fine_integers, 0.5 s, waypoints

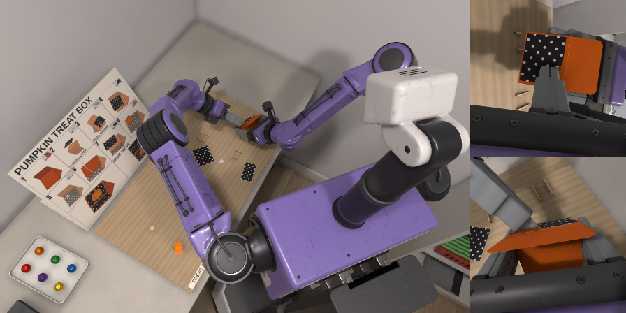R 505 -20 92, 72 27 -64, 35 -94 0, 77. L 519 16 114, -36 -73 -58, -63 -27 73, 0. Base. Camera -41 332 1074, 40 -24 -88, -37 -92 8
50524,-2048,9185,-26732,-4785,-12524,7692,51921,1625,11391,19597,-9786,73,0,0,0,0

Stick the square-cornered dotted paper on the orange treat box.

50665,-1970,9296,-26711,-4758,-12583,7094,51618,1534,11254,19596,-9820,2,0,8,0,-2
